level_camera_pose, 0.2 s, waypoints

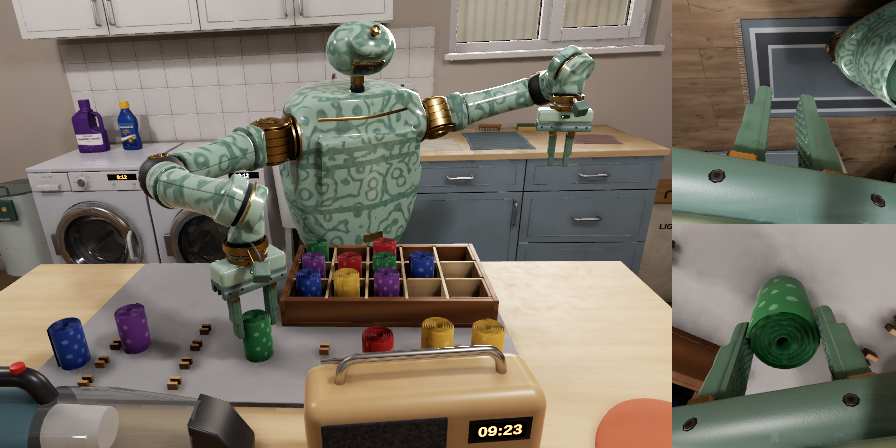R -154 431 655, -1 100 -1, -79 -1 -61, 49. L 511 291 1073, 0 100 0, -95 0 32, 20. Base. Camera 504, -2 37 93, 100 4 0
R462608414499600499421499439049 L628573518500600500405500532020 B500500500

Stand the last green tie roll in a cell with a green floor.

R462606414499600499421499439044
